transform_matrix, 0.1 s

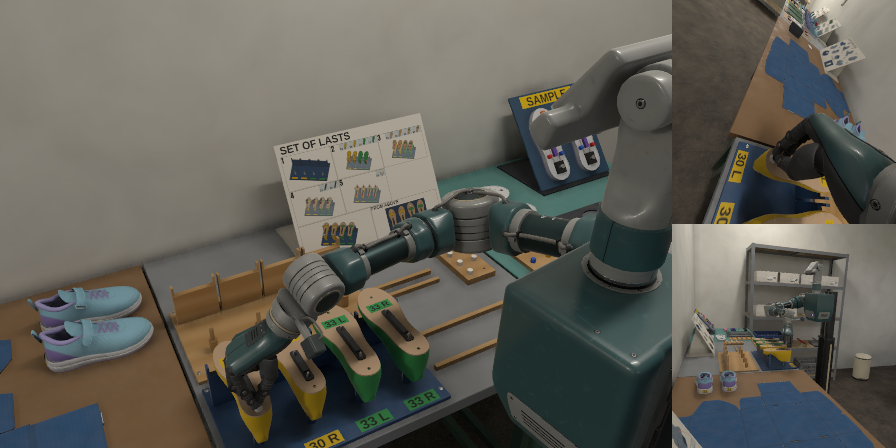R 414 290 135, 0 0 -100, 38 92 0, 0, tips 16 43 123, 24 50 125, 6 50 125, -10 42 57, -22 42 52. Base. Camera -223 546 880, 71 -46 -53, -56 -83 -3
matrix: -0.924 0.384 -0.002 0.414 0.384 0.924 0.004 0.290 0.004 0.003 -1.000 0.135; gripper: 0.000; thumb: 0.016 0.043 0.123; index: 0.024 0.050 0.125; middle: 0.006 0.050 0.125; ring: -0.010 0.042 0.057; little: -0.022 0.042 0.052
base: 0.000 0.000 0.000

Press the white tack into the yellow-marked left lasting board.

matrix: -0.923 0.385 -0.001 0.416 0.385 0.923 -0.003 0.289 -0.001 -0.003 -1.000 0.138; thumb: 0.016 0.052 0.120; index: 0.022 0.044 0.123; middle: 0.006 0.046 0.123; ring: -0.010 0.043 0.057; little: -0.022 0.042 0.051
